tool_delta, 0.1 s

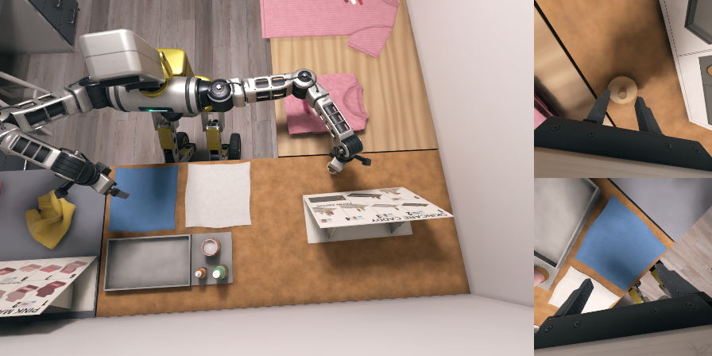R -499 900 207, 0 100 0, -81 0 59, 110. L 292 1075 333, 0 100 0, -56 0 -83, 44. Base. Camera 1123, 1 97 25, 100 -1 0

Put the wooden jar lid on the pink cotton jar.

R500500500 L503500518500500500500 B500500500
